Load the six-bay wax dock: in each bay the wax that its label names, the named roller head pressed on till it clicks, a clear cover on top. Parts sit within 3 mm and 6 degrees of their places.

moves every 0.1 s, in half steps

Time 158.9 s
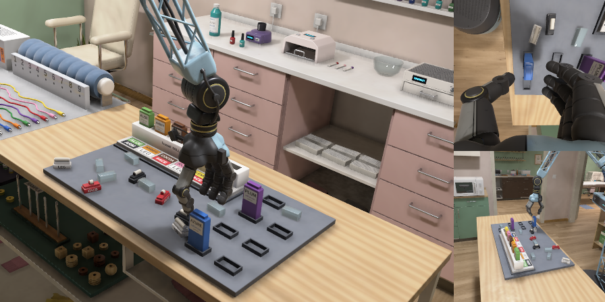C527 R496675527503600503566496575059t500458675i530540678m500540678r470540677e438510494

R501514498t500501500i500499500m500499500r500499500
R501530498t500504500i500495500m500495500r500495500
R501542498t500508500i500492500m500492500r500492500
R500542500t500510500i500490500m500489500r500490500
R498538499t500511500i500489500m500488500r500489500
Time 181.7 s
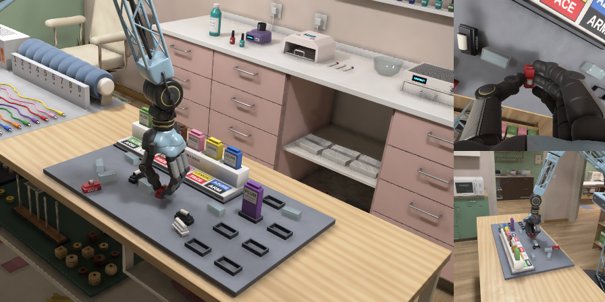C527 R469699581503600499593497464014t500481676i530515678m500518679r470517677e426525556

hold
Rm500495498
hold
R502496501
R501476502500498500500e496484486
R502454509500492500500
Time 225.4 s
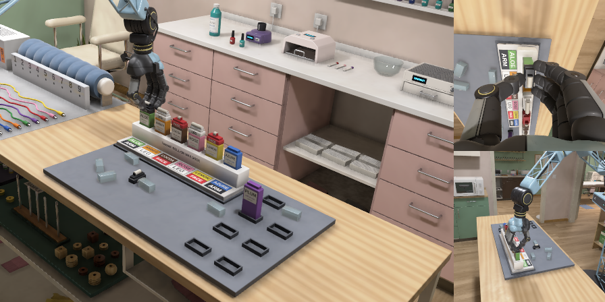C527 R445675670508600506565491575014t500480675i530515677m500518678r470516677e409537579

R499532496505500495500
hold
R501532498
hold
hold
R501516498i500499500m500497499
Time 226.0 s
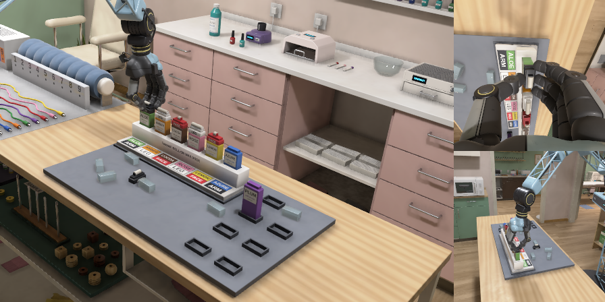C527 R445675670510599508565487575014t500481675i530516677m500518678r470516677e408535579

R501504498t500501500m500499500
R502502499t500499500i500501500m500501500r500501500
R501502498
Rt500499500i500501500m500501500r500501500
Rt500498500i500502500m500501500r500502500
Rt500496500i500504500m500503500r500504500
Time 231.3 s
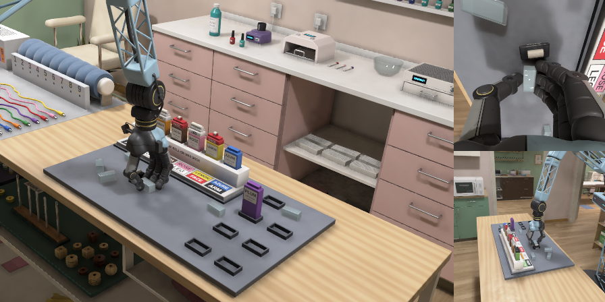C527 R455706596502600502571497571020t500477676i530519678m500521678r470520678e430530556

hold
Rt500510497i500495499m500493498
hold
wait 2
R501498498
R501488498
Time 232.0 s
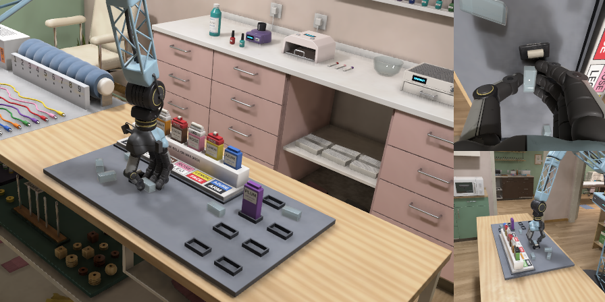C527 R455706596502600502571497571019t500478675i530519678m500521678r470520678e430530556

R500478500
R500468500
R500468500
R500478500
hold
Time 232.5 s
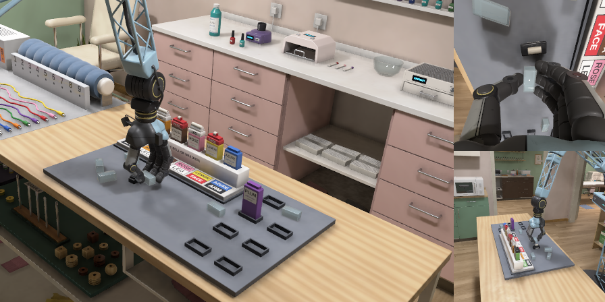C527 R455700596503600502571497571019t500478675i530519678m500520678r470520678e428525553

hold
hold
R499474504
R499448512
R497426532e478456475
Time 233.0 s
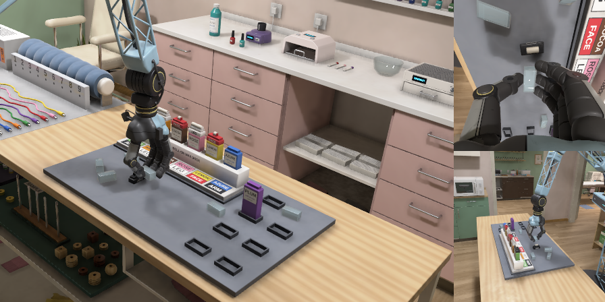C527 R455695597503600502571497571019t500478675i530519678m500520678r470520678e426522551

R491420552500498500500
R489420574501496498500
R488426586
R486436592500496500500
R488442594
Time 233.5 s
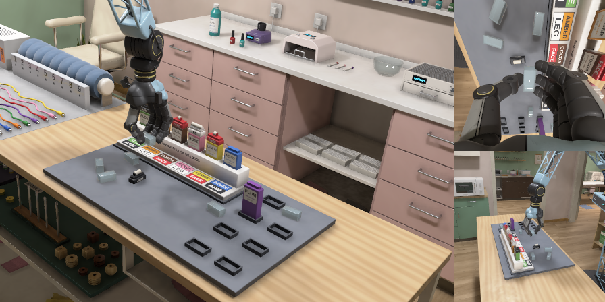C527 R452675615503600503569496572019t500478675i530519678m500520678r470520678e418514551

R489448597502498499500
R485452602502498499500
R485456602501496498500
R487460604
R485464604502496499500
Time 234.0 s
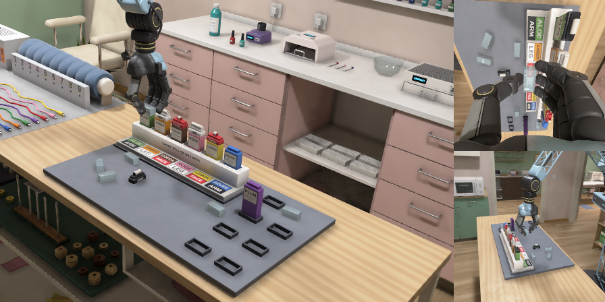C527 R449663641504600503567495574019t500478675i530519678m500520678r470520678e412517559

R484468606
R486476606502498499500
R487486602501498498500
R489504582
R492518556
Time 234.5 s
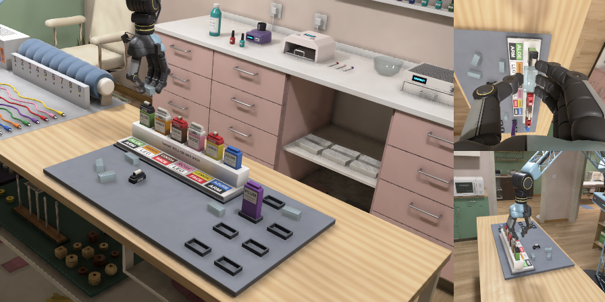C527 R445658667505600503565494575019t500478675i530519678m500520678r470520678e409527572

R497522526
R500518506
R501510498
R500504500
R500502500
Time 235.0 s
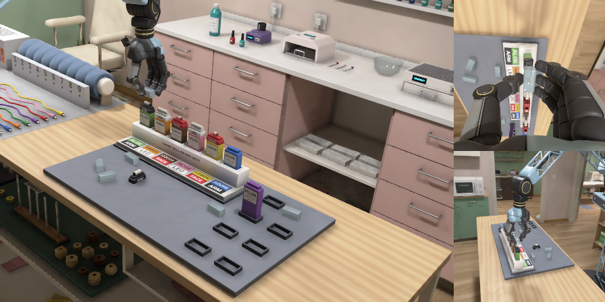C527 R445662670505600504565494575019t500478675i530519678m500520678r470520678e409531575

hold
hold
hold
R500508500499500502500
R500516500496500505500
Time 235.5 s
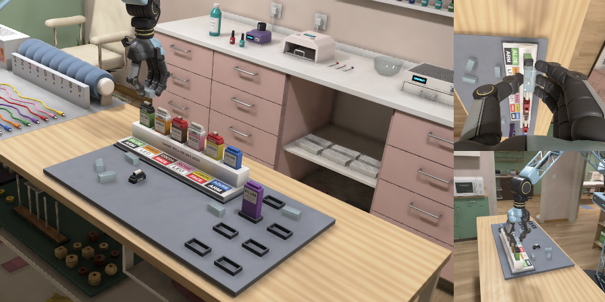C527 R445663670505600504565494575019t500478675i530519678m500520678r470520678e409531575

R500524500496502505500
R499524502497502503500
R498526499e513520506
R500524500e512516503
R502522499
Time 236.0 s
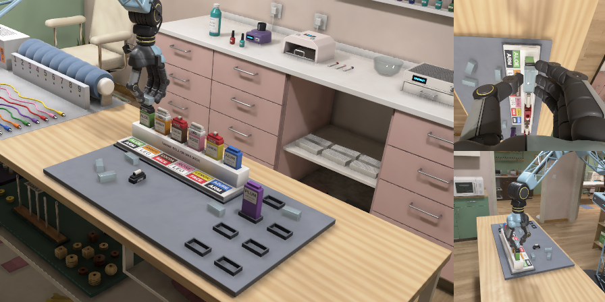C527 R444669670502600502566497575019t500478675i530519678m500520678r470520678e412537577

R501518498
R498516499
R500514500
R500514500
R500512500
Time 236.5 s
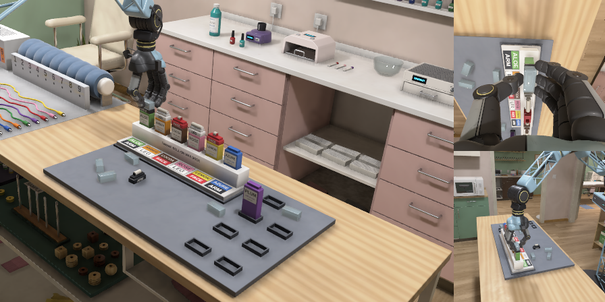C527 R445673670502600502566497575019t500478675i530519678m500520678r470520678e412539578

hold
R499510498
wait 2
R500506500t500507498i500497499m500494498r500496499
R500502500t500502500i500499500m500498500r500499500
R498500499t500499500i500501500m500501500r500501500
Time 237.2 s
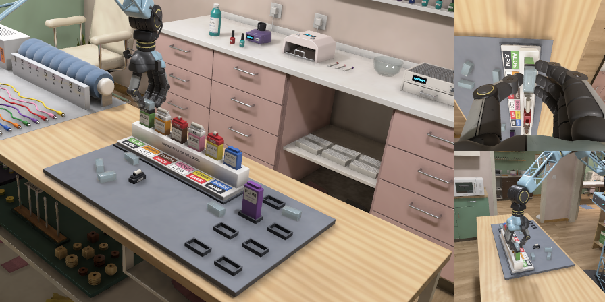C527 R445673670502600502566497575020t500478675i530519678m500521678r470520678e412539578

hold
Ri500501500m500501500r500501500
Rt500499500i500501500m500501500r500501500
Rt500497500i500503500m500503500r500503500
R501496498t500492500i500508500m500507500r500507500
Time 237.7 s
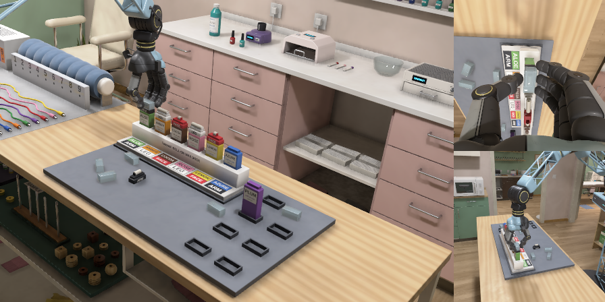C527 R444673670502600502566497575026t500475676i530522678m500524678r470523678e412539578

R501474496500504500500t500489500i500511500m500510500r500510500
R502448492500510500500t500488500i500513500m500511500r500512500
R502434480500520500500m500508500r500509500
R500438465500532500500
R502454451500540500500
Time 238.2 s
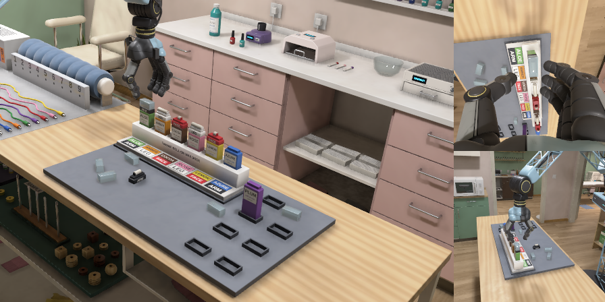C527 R445660665503600502578497562050t500462676i530536678m500536678r470536678e409530574

R501470440500540500500i500501500
R503488432499540502500t500499500
R503498430499540502500
R504510428498540499500
R501516432498540499500
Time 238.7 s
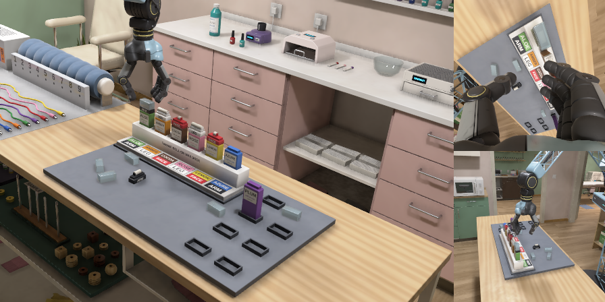C527 R445659648503600501595497531051t500462676i530536678m500536678r470536678e405518566

R500520434500540500500
R502526434500540500500
R502530434500540500500
R502532436498540499500
R501534440498540499500
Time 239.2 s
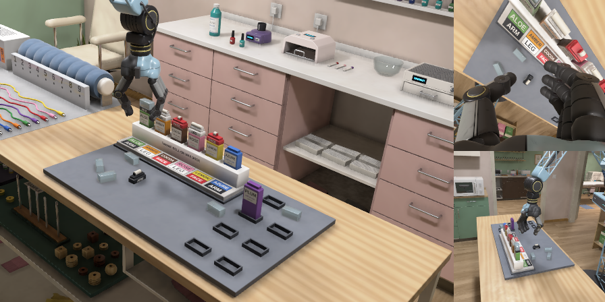C527 R446666631503600500600497495051t500461676i530536678m500536678r470536678e402513564

R502536442500540500500
R502540440500540500500
R502542442500538500500
R501544444500538500500
R502546449498540499500
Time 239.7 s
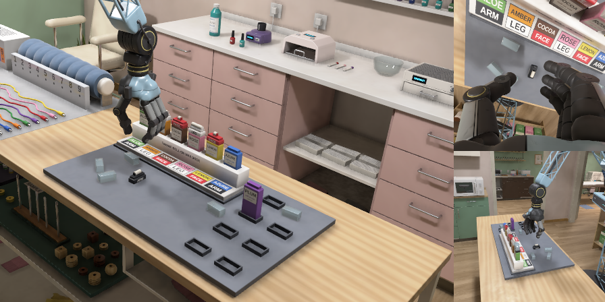C527 R447677617503600499592497460051t500461676i530536678m500536678r470536678e402514564

R502554451498540499500
R501560454500536500500
R500560463500524500500
R501554473
R499542487
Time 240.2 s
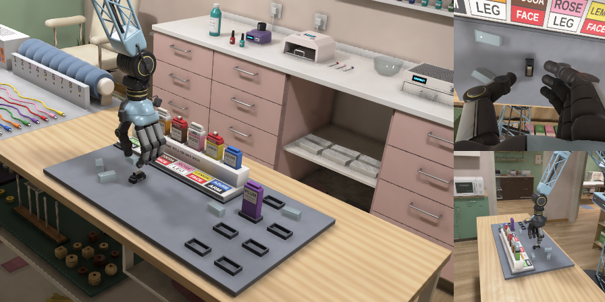C527 R447692607502600498581497441051t500461676i530536678m500536678r470536678e405520569

R499526496
R500510500
R500504500
hold
R501500498500502500500
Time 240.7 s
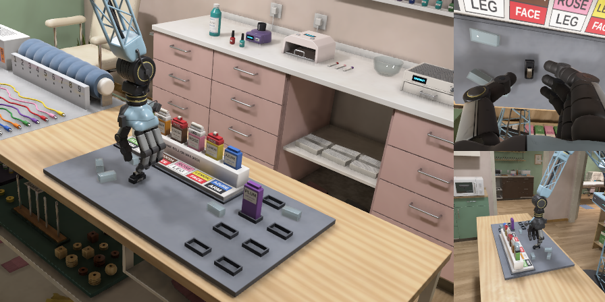C527 R447694607503600498581497441051t500461676i530536678m500536678r470536678e406523570

hold
hold
R500512500t500501500i500499500m500498500r500498500
R501526498t500505500i500495500m500495500r500495500
R501536496t500508500i500492500m500491500r500491500
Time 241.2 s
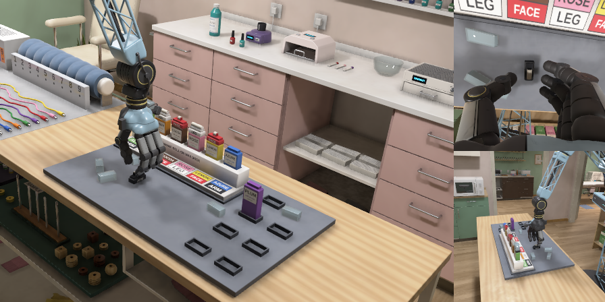C527 R447697607502600498581497441046t500464676i530533678m500533678r470533678e407524571

R501536496t500511500i500489500m500489500r500489500
R501532498t500512500i500489500m500489500r500489500
R501528498t500512500i500488500m500489500r500489500
R500520500t500512500i500489500m500493500r500493500
R500510500t500505500i500495500m500495500r500494500
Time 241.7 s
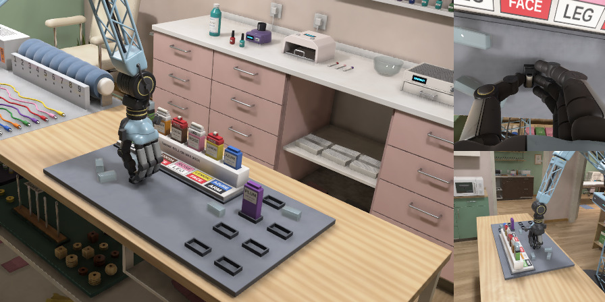C527 R447704607502600498581497441016t500480676i530517678m500519678r470519678e410530574

R500504500i500496500m500495500r500495500
Rt500504498i500498499m500496499r500497499
Rm500497499r500498499
Ri500499499r500499499
hold
R500500500
R500492500
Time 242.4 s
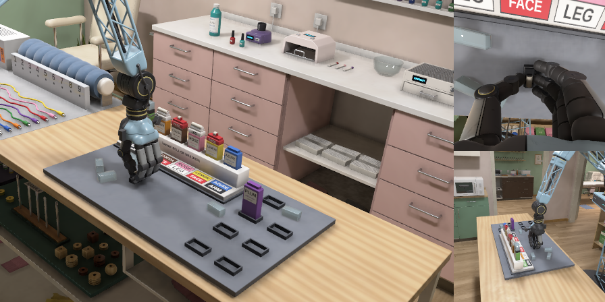C527 R447704607503600498581497441015t500480675i530516678m500518679r470518678e410530574

R500480500
R500470500e494476484
R500466500e494474484
R501478498i500499500m500496498e497484489
hold
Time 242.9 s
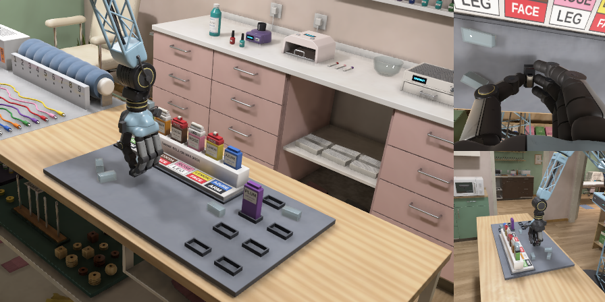C527 R447698607503600498580497441015t500480675i530516678m500518678r470517678e409526571

R498500499
hold
hold
hold
R504476499500498500500
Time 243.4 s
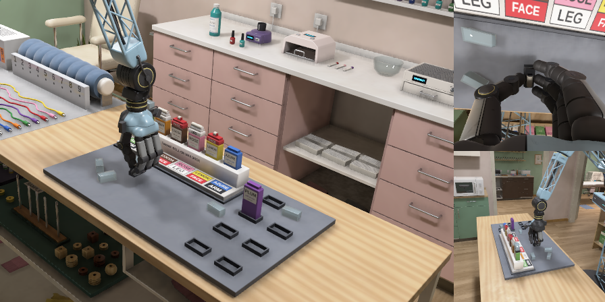C527 R447698607502600498581497441015t500480675i530516678m500518678r470517678e409526571

R511454499500492500500
R523438500500482500500
R531442501500470500500
R541448501500464500500
R546454499498462499500
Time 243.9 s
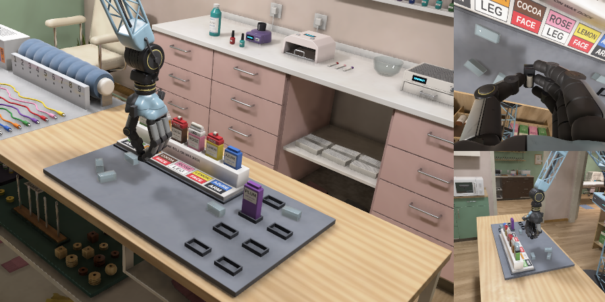C527 R454684607503600499592496460015t500480675i530516678m500518678r470517678e409518563

R550458500498462499500
R551460502500464500500
R554464499500464500500
R556466499500464500500
R556470499500462500500
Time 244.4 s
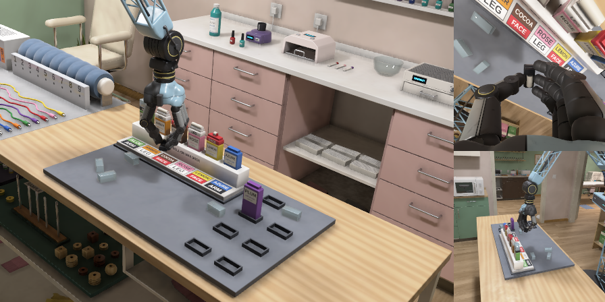C527 R468674607504600499600496492015t500480675i530516678m500518678r470517678e416515554

R556470501500462500500
R558472500501464498500
R559472498501464498500
R558476500500464500500
R560476501500462500500
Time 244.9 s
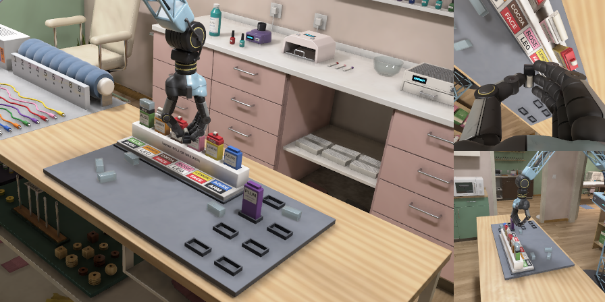C527 R483667607505600500597495525015t500480675i530516678m500518678r470517678e424516546

R560478501500464500500
R562478501501464498500
R563482499501464498500
R563484499501462498500
R563484499500462500500e542526468
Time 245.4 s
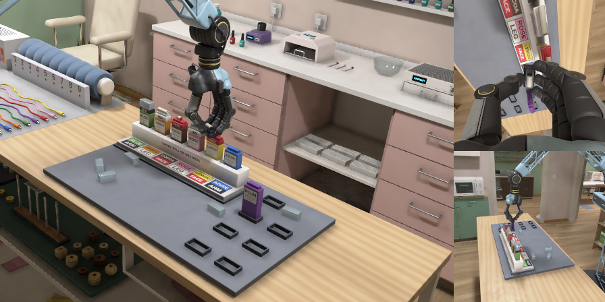C527 R499662608505600502583495556015t500480675i530516678m500518678r470517678e433521540

R563486499500464500500
R568492501502466501500
R568498501502468499500
R560510501501478498500i500498499
R546520501
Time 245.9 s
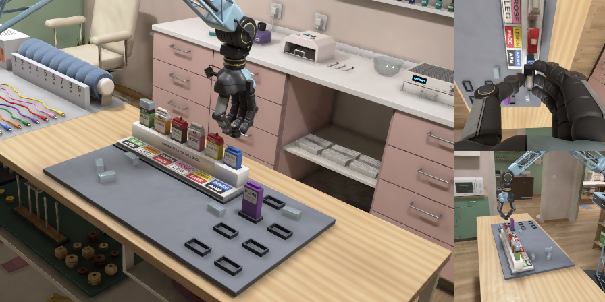C527 R515662608504600503566494575015t500480675i530516677m500518678r470517678e443530534

R527522501
R510518501
R501510498
R498504499
hold
hold
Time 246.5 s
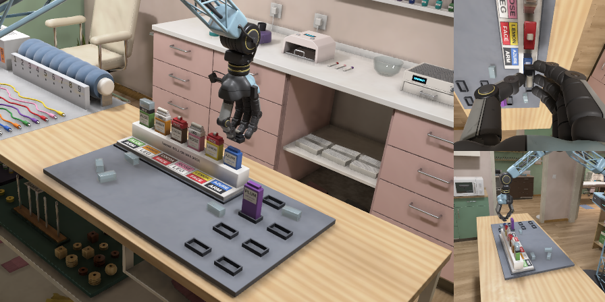C527 R517665608505600504566494575015t500480675i530515677m500518678r470517678e446534535

R500500500
hold
R500502500
R498512499
R496522499
R498530499499502502500
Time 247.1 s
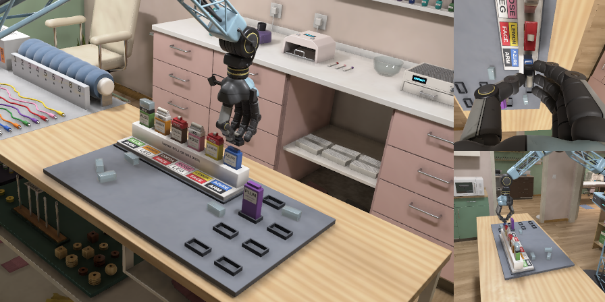C527 R517669608505600504566494575015t500480675i530515677m500518678r470517678e446535536

R498528499
R499522498
R498518499
R500516500
R500518500
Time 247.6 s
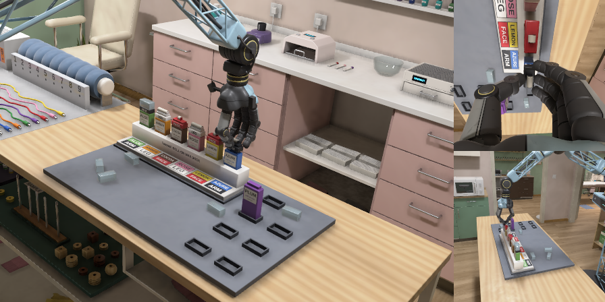C527 R517673608504600504567495574014t500480675i530515677m500518678r470517678e448538537

R500524500502500499500
R499532498505500497500
R499536496505500495500
R499540496504500495500
R501538498
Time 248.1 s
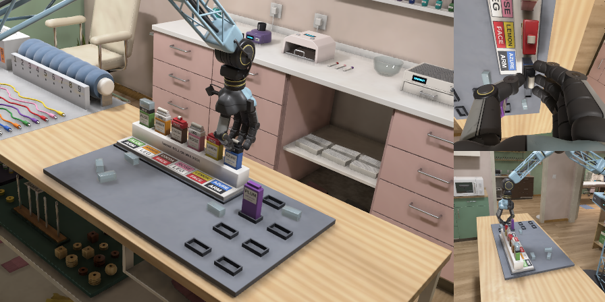C527 R517675608508599508566488574016t500480675i530516676m500519678r470518678e447537536

hold
hold
R497534495503500497500
R496536493509500492500
R496536493511500491500
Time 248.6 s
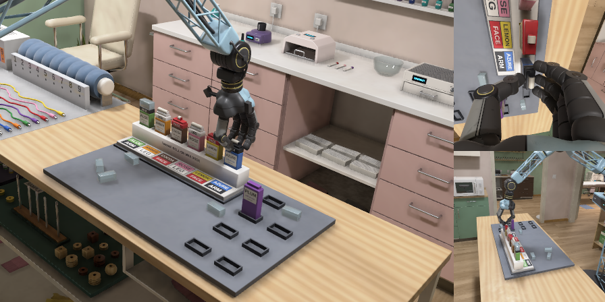C527 R517675608513598514566481573017t500480675i530516676m500519678r470518678e447535534

R497536495509498492500t500506499r500497499
R499534496504500495500
hold
Rt500508498i500497501m500494499r500495499
hold
R499530498t500506498m500494499r500496499
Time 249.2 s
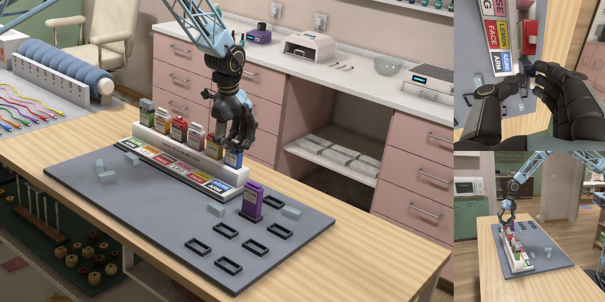C527 R517676608517597518565475572016t500481675i530516676m500520678r470518677e446532532

R499516498t500502500i500499500m500498500r500499500
R501504498t500499500i500500499m500500499r500501500
R501502498t500499500i500501500m500501500
Rt500499500i500501500r500501500
Rt500499500i500502500m500501500r500501500
